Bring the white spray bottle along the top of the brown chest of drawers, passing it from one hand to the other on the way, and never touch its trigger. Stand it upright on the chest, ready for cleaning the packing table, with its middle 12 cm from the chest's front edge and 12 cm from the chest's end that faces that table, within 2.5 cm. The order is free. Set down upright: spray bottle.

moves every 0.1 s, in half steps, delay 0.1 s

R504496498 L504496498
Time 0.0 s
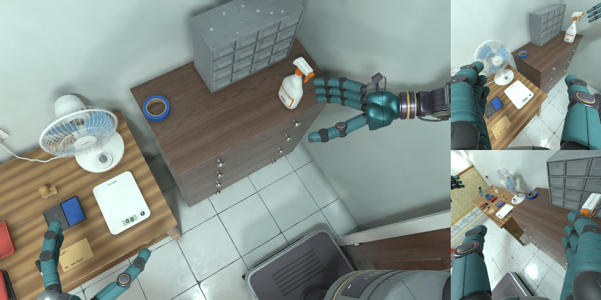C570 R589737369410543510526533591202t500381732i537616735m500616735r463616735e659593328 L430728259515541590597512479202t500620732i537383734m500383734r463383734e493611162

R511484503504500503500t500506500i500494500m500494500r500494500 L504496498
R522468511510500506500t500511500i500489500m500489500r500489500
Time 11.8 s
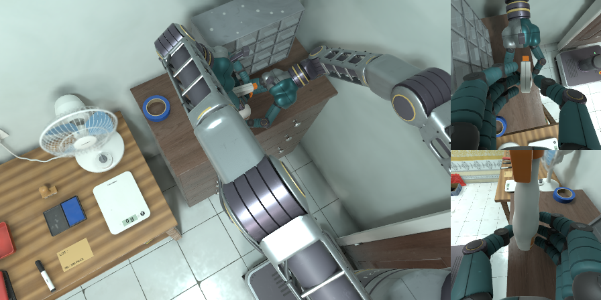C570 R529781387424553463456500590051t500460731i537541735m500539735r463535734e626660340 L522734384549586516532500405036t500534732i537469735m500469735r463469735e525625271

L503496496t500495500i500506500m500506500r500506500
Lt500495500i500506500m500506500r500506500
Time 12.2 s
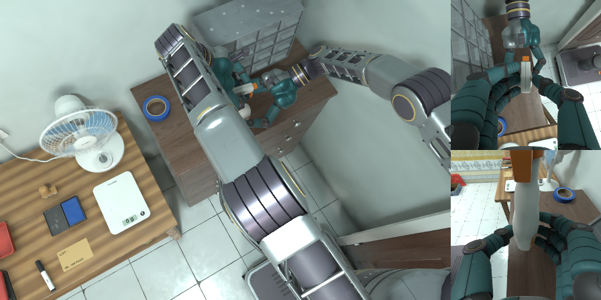C570 R529781387424553463456500590051t500460731i537541735m500539735r463535734e625660340 L522734384549586517532500405025t500529732i537475735m500476735r463476735e525625271

Lt500495500i500506500m500506500r500506500
Lt500499500i500501500m500501500r500501500
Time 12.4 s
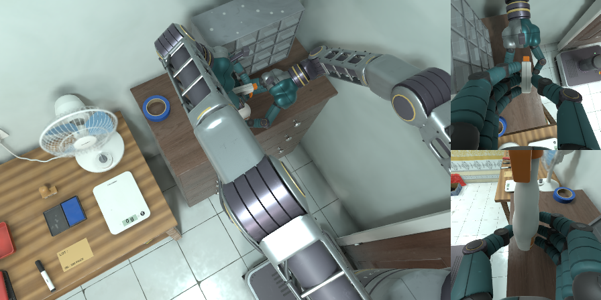C570 R529781387424553463456500590051t500459731i537541735m500539735r463535734e625660340 L522734384549586517532500405021t500527732i537477735m500478735r463478735e525625271

Lt500492497i500504498m500503498r500503498
Lt500484493i500507496m500507496r500507496
Lt500478490i500511495m500511495r500511495
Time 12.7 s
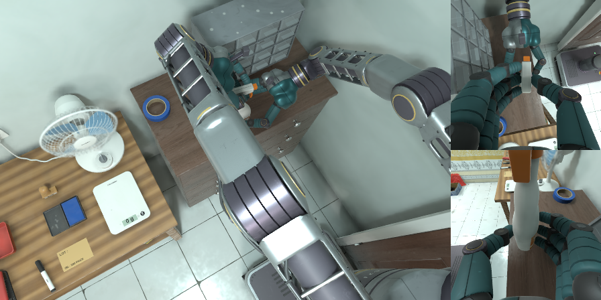C570 R529781387424553463456500590051t500459731i537541735m500539735r463535734e625660340 L522734384549586517532500405019t500526732i537478735m500478735r463479735e525625271

Lt500480491
Lt500480492i500511496
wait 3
L504492495
L505490493
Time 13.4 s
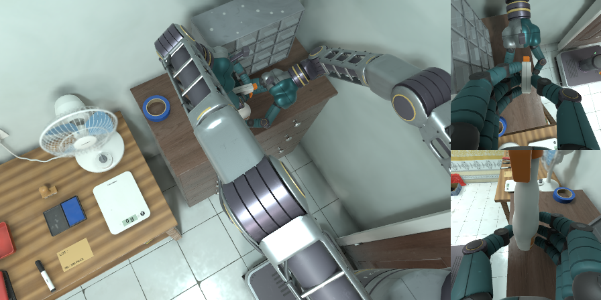C570 R529781387424553463456500590051t500459731i537541735m500539735r463535734e625660340 L522734384549586517532500405018t500525731i537478734m500479734r463479734e525625271

hold
hold
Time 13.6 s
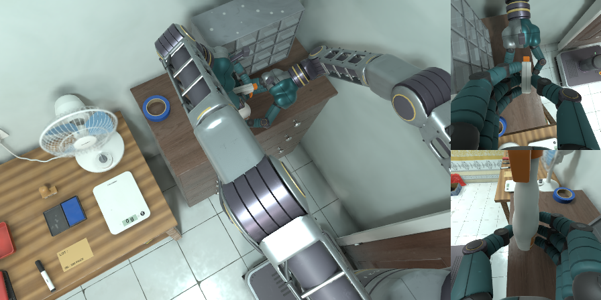C570 R529781387424553463456500590051t500459731i537541735m500539735r463535734e625660340 L523734384549586517532500405018t500525731i537478734m500479734r463479734e525624271

hold
hold
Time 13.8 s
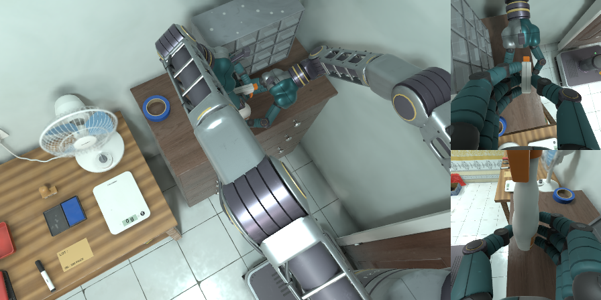C570 R529781387424553463456499590051t500459731i537540735m500539735r463535734e626660340 L523734384549586517532500405018t500525731i537479734m500479734r463479734e525624271

R504500498t500512497i500493498m500492498r500494498
Rt500502500i500499500m500499500r500499500
R506498499t500499500i500501500m500501500r500501500
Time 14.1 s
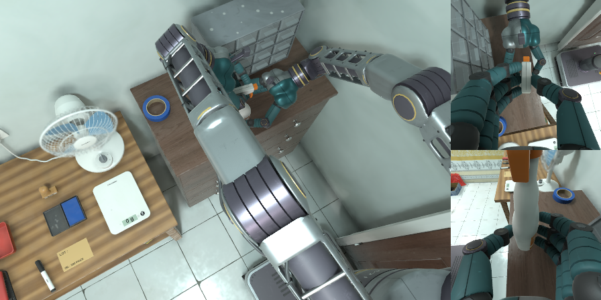C570 R529781387424553463456499590051t500459731i537540735m500539735r463535734e626660340 L523734384549586517532500405018t500525731i537479734m500479734r463479734e525624271

R509494500t500499500i500502500m500502500r500502500
R528492506t500499500i500502500m500502500r500502500
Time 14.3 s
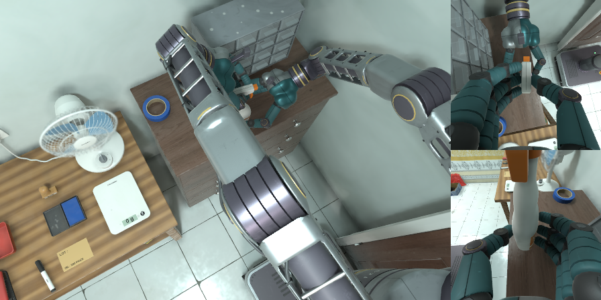C570 R529781387424553463456500590054t500457732i537541735m500539735r463535734e626660340 L523734384549586517532500405018t500525731i537479734m500479734r463479734e525624271

R551488512t500498500i500503500m500503500r500503500 L498490496
R577484519t500493500i500507500m500507500r500510500 L486490491
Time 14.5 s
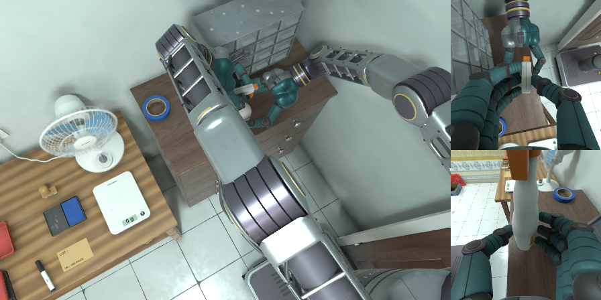C570 R531781387424553463456500590056t500457732i537542735m500541735r463537734e627660341 L523734384549586517532500405018t500525731i537479734m500479734r463479734e525624271

R592480518500504500500t500487500i500512500m500512500r500515500 L473492487
R589472504500512500500t500483500i500515500m500516500r500519500e535448511 L457492482500498500500
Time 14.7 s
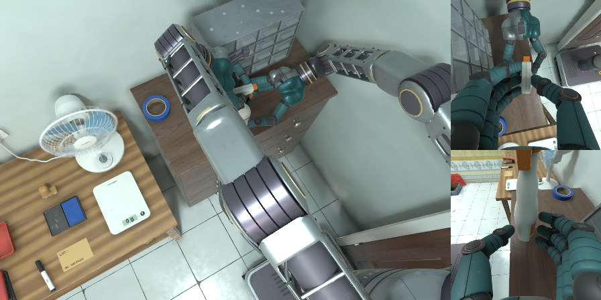C570 R538780389423553463456499590060t500455732i537545735m500543735r463540734e630657342 L522734384549586516532500405018t500525731i537478734m500479734r463479734e525624271

R579466484499520498500t500482500i500517500m500517500r500519500 L446494478500496500500
R565466469499524498500t500481500i500518500m500518500r500519500 L433492474500490500500
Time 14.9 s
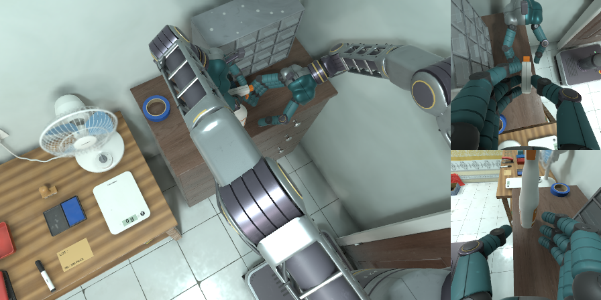C570 R547778391422552467460499592078t500446732i537554735m500552735r463551734e635651344 L518734382549586516532500405018t500525731i537478734m500479734r463479734e523626270

R554468465499524498500t500481500i500518500m500518500r500518500 L422496470500480500500
R543474469497518499500t500487500i500511500 L418496472502472499500
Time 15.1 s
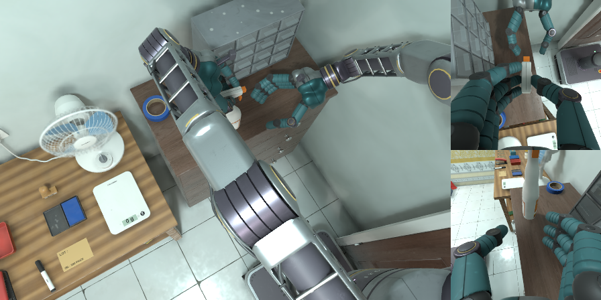C570 R554775389419553475469499595100t500435732i537565735m500563735r463563735e638639343 L512734380548586517535500406018t500525731i537478734m500479734r463479734e521627269

R532478475497512499500 L422496475503468501500
R519486484496504497500 L425496476501468502500
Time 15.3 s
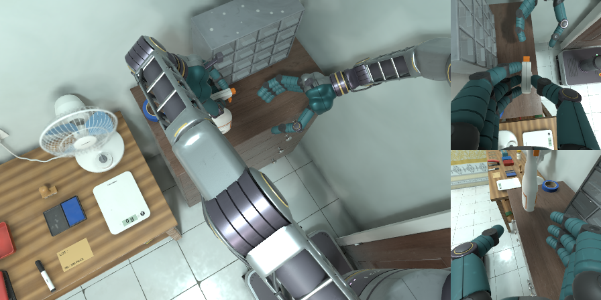C570 R559772385417552483479499598122t500424732i537575735m500574735r463574735e643629342 L501735377546585523546499411018t500525731i537478734m500479734r463479734e516625263

R510492493497500499500 L427496477501468502500
L430496477500468500500
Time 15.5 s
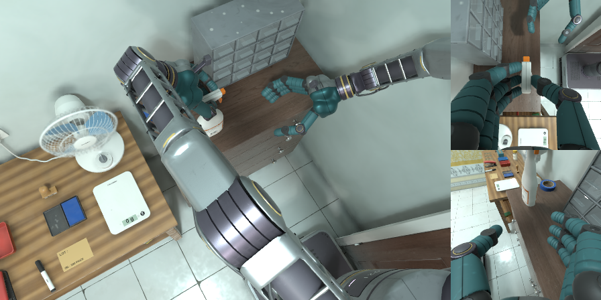C570 R561771384416553485481499598124t500423732i537575735m500575735r463575735e643628342 L495735376544586527553500415018t500525731i537478734m500479734r463479734e515624262

L433498478500468500500
L440508479501472502500
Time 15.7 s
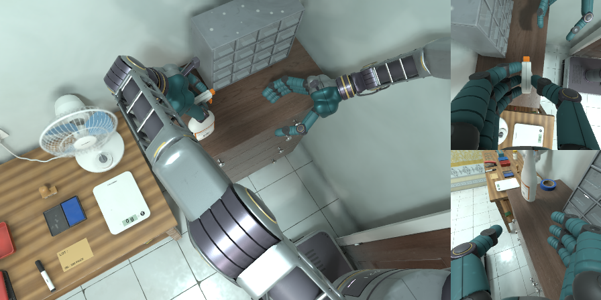C570 R561771384416553484481500598124t500423732i537575735m500575735r463575735e643628342 L486736374540586533564499423018t500525731i537478734m500479734r463479734e512622257

L450522481501478502500
L470532486501486502500
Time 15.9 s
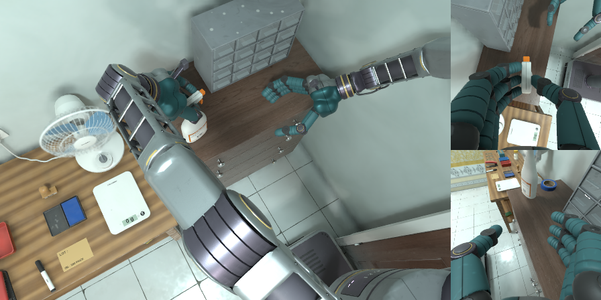C570 R561771384417553483480500598124t500423732i537575735m500575735r463575735e643628342 L481737373537586536570500429018t500525731i537478734m500479734r463479734e511622255

L487536493500492500500
L500530500
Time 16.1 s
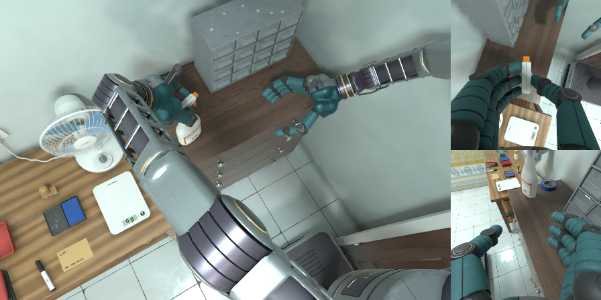C570 R561771384417553483480500598124t500423732i537575735m500575735r463575735e643628342 L476742371535586538574500433018t500525731i537478734m500479734r463479734e509624254

L504522500
L504508498
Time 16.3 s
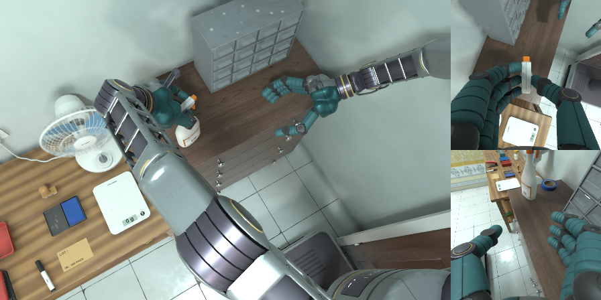C570 R560771384417553483480500598124t500423732i537575735m500575735r463575735e643628342 L476745371535586538575499434018t500525731i537478734m500479734r463479734e509625255

hold
R501496497 L502496495501500502500
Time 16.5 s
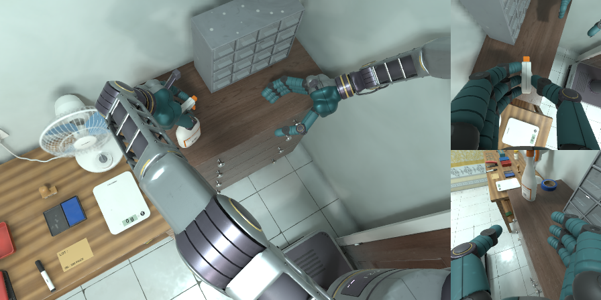C570 R561771384417553483480500598124t500423732i537575735m500575735r463575735e643628342 L476747372535586538575499434018t500525731i537478734m500479734r463479734e508626255

hold
hold
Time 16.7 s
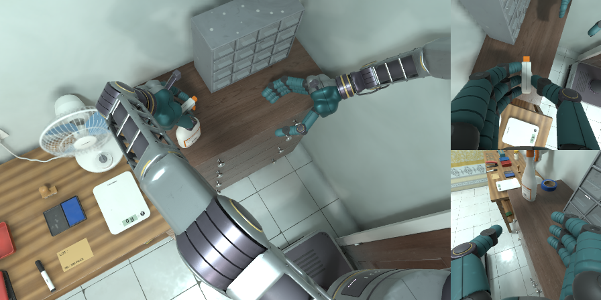C570 R560771384417553483480500598124t500423732i537575735m500575735r463575735e643628342 L477747371534586538575500434018t500525731i537478734m500479734r463479734e508626255

hold
hold
R504496498 L501498497
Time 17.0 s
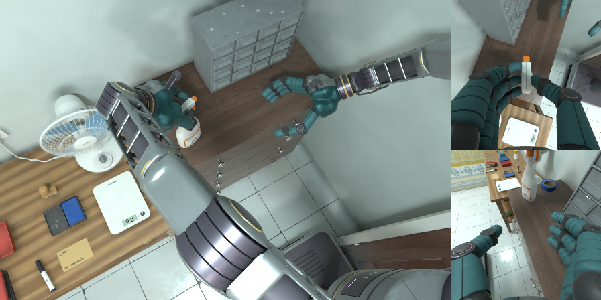C570 R560771384417553483480500598124t500423732i537575735m500575735r463575735e643628342 L476747371534586538575500434018t500525731i537478734m500479734r463479734e508626255

R503498501
R503498501
hold
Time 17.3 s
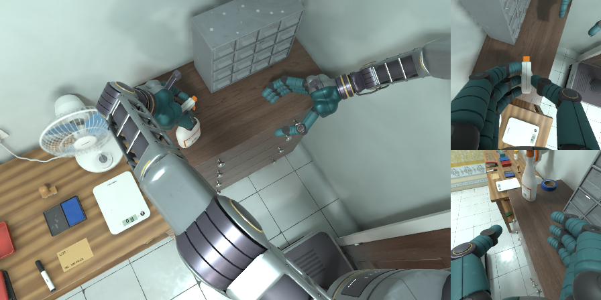C570 R561771384417553483480500598124t500423732i537575735m500575735r463575735e643629342 L476747371534586538575500434018t500525731i537478734m500479734r463479734e508626255

hold
L500498496t500487495i500507498m500507498r500507498
Lt500497499i500502500m500502500r500502500
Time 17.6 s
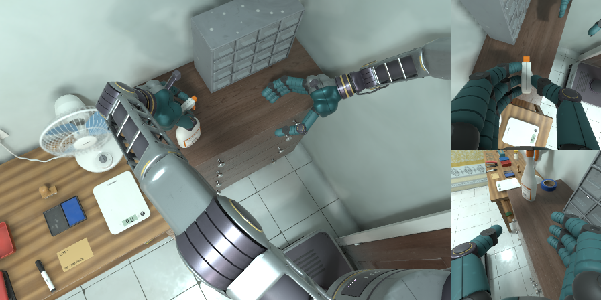C570 R561771384417553483480500598124t500423732i537575735m500575735r463575735e643629342 L476747371534586538575500434018t500525731i537478734m500479734r463479734e508626255

L498498496t500501500i500499500m500499500r500499500
L499496494t500501500i500499500m500499500r500499500
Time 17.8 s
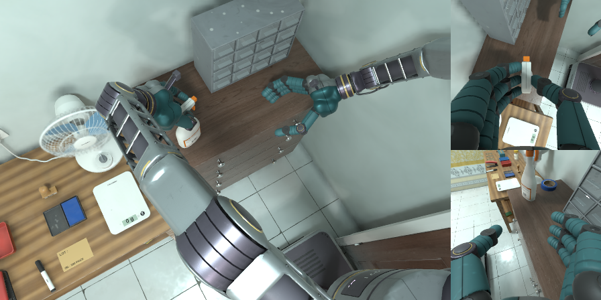C570 R561771384417553483480500598124t500423732i537575735m500575735r463575735e643629342 L476747371534586539575500434020t500526731i537478735m500478735r463478735e508626255

L493484486t500502500i500498500m500498500r500498500
L483468475t500502500i500497500m500497500r500497500
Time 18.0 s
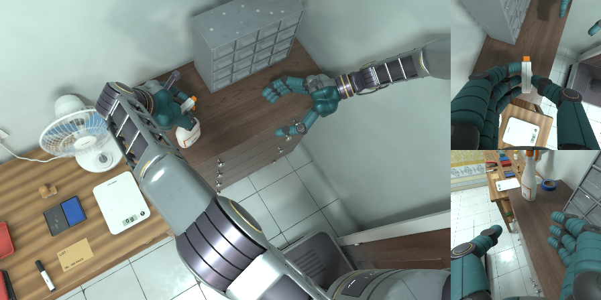C570 R561771384417553483480500598124t500423732i537575735m500575735r463575735e643629342 L476747371534586538575500434022t500527732i537477735m500477735r463477735e508626254

L470450464t500507500i500492500m500492500r500492500
L465444453t500514500i500487500m500487500r500487500
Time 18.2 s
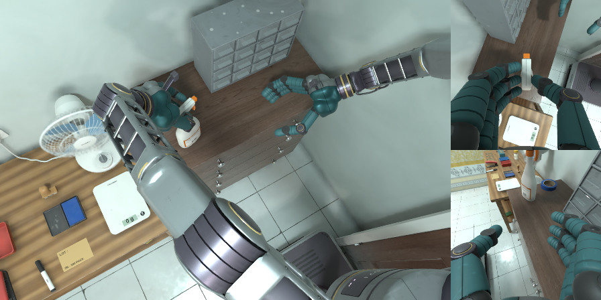C570 R560771384417553483480500598124t500423732i537575735m500575735r463575735e643629342 L473743368534586539575500434025t500529732i537475735m500475735r463475735e507623251

L456444444t500519500i500484500m500484500r500483500
L450450438t500519500i500482500m500482500r500482500
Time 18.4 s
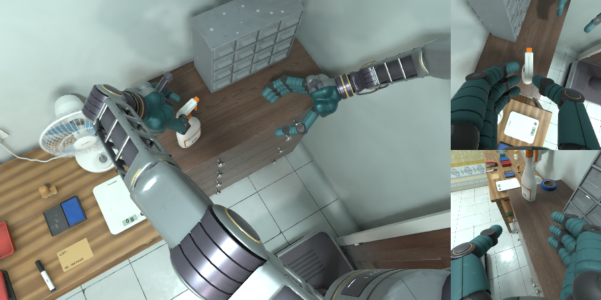C570 R561771384417553483480500598124t500423732i537575735m500575735r463575735e643629342 L469738363534586539575501434041t500537732i537467735m500467735r463467735e506619248

L448458437t500518500i500482500m500482500r500482500
L452466441t500517500i500482500m500482500r500482500
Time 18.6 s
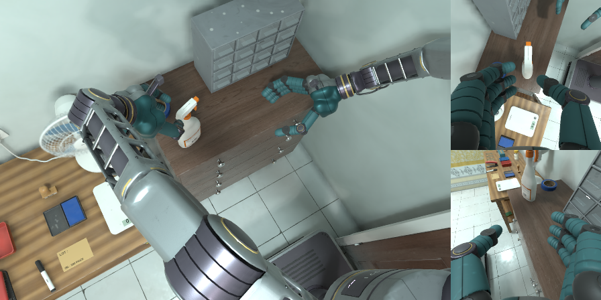C570 R561771384417553483480500598124t500423732i537575735m500575735r463575735e643629342 L464733357533586539575501434064t500548732i537456735m500456735r463456735e504617244

L458470449t500518500i500482500m500482500r500482500
L466474456t500519500i500482500m500481500r500481500
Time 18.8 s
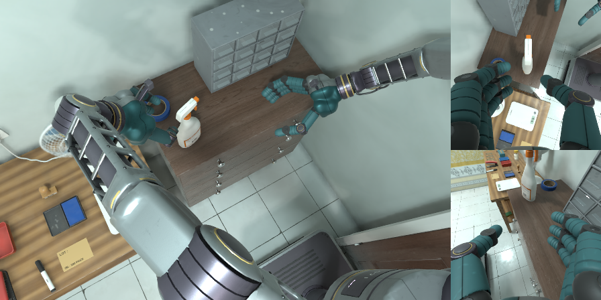C570 R561771384417553483480500598124t500423732i537575735m500575735r463575735e643629342 L458730352534586539575501434084t500558732i537445735m500445735r463445735e503617241

L476480465t500518500i500483500m500482500r500483500
L482484473t500512500r500488500
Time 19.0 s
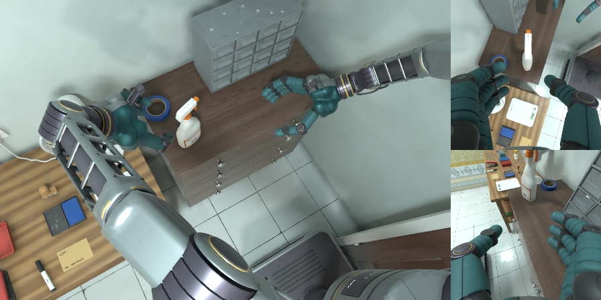C570 R560771384417553483480500598124t500423732i537575735m500575735r463575735e643629342 L456729349534586539575501434101t500566732i537436735m500436735r463436735e502617239

L493488486
hold
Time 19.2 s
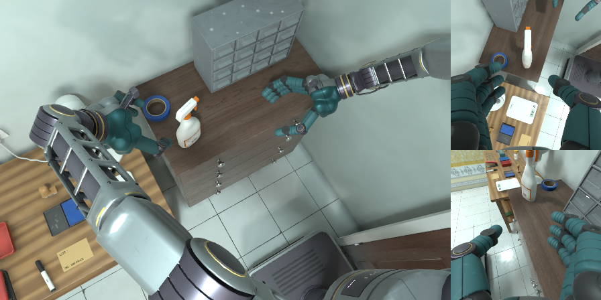C570 R560771384417553483480500598124t500423732i537575735m500575735r463575735e643629342 L453727345534585539575500434123t500577732i537426735m500426735r463426735e501617238

hold
hold
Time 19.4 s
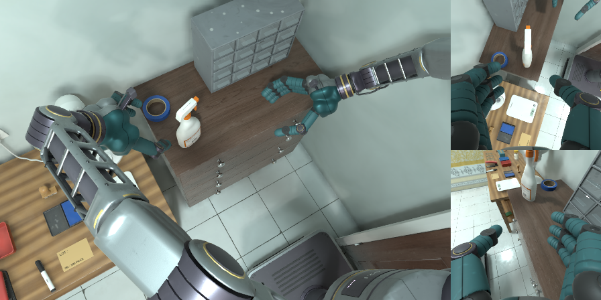C570 R560771384417553483480500598124t500423732i537575735m500575735r463575735e643629342 L453727345534586539575500434124t500578732i537426735m500425735r463425735e501617238

L504496498
hold
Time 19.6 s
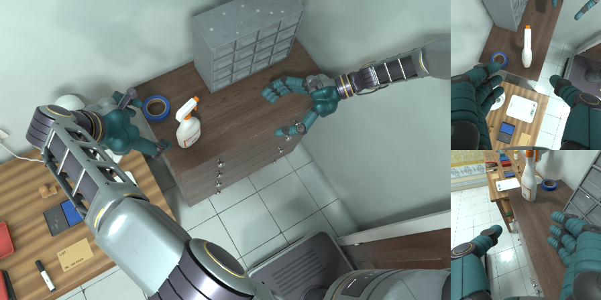C570 R560771384417553483480500598124t500423732i537575735m500575735r463575735e643629342 L453727345534586539575500434124t500578732i537426735m500425735r463425735e501617238

hold
hold
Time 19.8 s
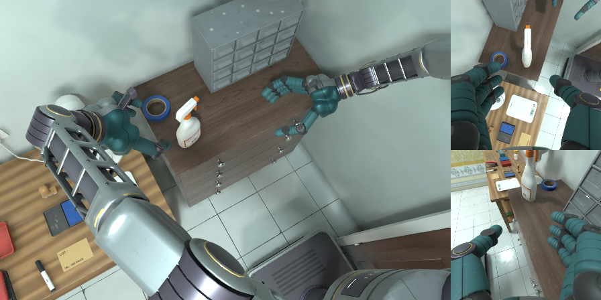C570 R560771384417553483480500598124t500423732i537575735m500575735r463575735e643629342 L453727345534586539575500434124t500578732i537426735m500425735r463425735e501617238

hold
hold
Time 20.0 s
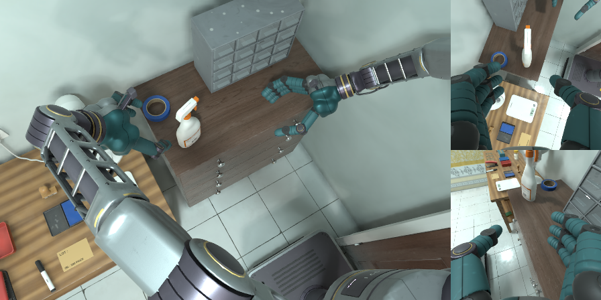C570 R560771384417553483480500598124t500423732i537575735m500575735r463575735e643629342 L453727345534586539575500434124t500578732i537426735m500425735r463425735e501617238

hold
hold
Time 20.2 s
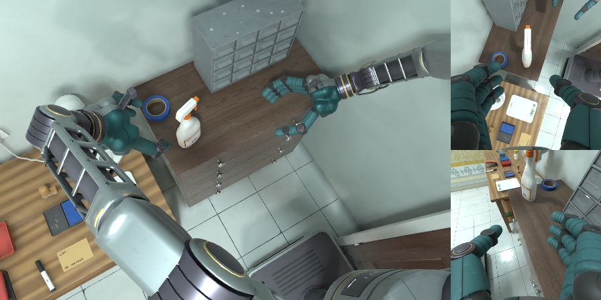C570 R560771384417553483480500598124t500423732i537575735m500575735r463575735e643629342 L453727345534586539575500434124t500578732i537426735m500425735r463425735e501617238

done
